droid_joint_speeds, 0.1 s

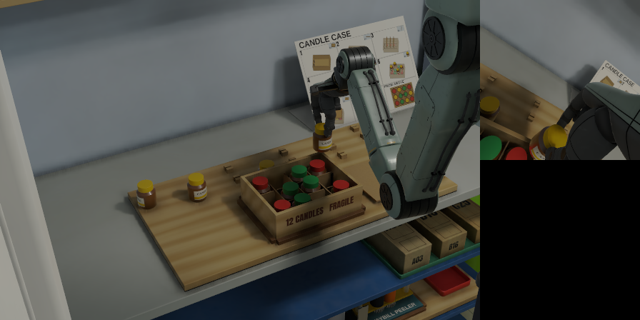R joints 29 12 112 2 -87 -3, 577 -242 1012, 1 -1 -100, 90 -43 1, 20, tips 20 29 148, 20 83 150, 8 53 77, -13 50 68. Torso joints 754. Base. Camera -394 895 1860, 64 -55 -54, -68 -74 -5

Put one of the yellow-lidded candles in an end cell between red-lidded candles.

[-0.37, -0.45, 0.54, -0.74, -0.18, 0.95, 0.96, 0.000, 0.000, 0.000, 0.000, 0.000, 0.000, 0.000, 0.018, -0.007, 0.000, 0.000, 0.000, 0.000, 0.000, 0.000, 0.00]
